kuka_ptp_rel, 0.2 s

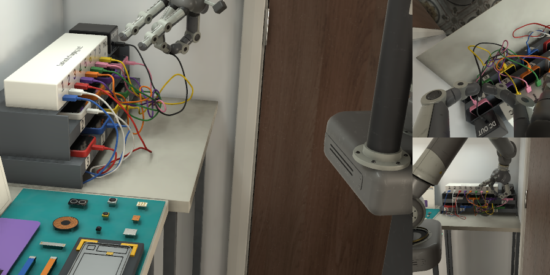R joints -8 32 41 92 -22 63 -103, 492 436 1010, -8 31 -95, -64 71 29, 3, tips 0 -15 158, 30 125 156, 0 12 160, -30 125 156. Torso joints 708. Base. Camera -944 607 1415, 90 -17 -39, -17 -99 4

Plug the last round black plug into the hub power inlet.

PTP_REL {A1 -3.36, A2 4.89, A3 1.20, A4 -7.63, A5 -5.97, A6 8.48, A7 -10.93}
GRIP(0.0)
